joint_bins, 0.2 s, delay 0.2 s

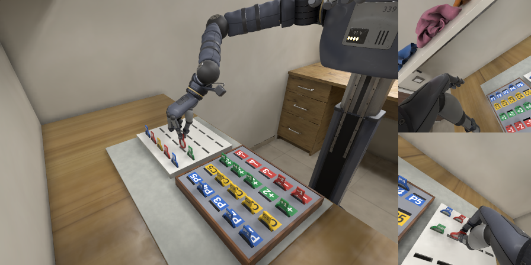R joints 72 55 -94 98 36 -55 75, 604 -291 949, 6 0 -100, 98 -18 6, 0, tips 14 36 125, 17 50 125, 7 44 70, -10 40 62, -21 40 56. L joints 102 25 -66 90 67 -102 58, 580 81 1329, 0 0 -100, -100 0 0, 96, tips 15 12 123, 21 -106 124, 4 -106 125, -13 -107 122, -28 -104 102. Torso joints 800. Base. Camera 917 211 1325, -52 -67 -53, -78 63 -3

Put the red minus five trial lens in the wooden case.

130 124 131 150 124 106 142 0 128 128 128 128 128 128 128 128 127 128 128 127 128 128 127 128 128 128 128 128 128 128 255 128 128 128 128 128 128 128 128 128 128 128 128 128 128 128 128 128 128 128
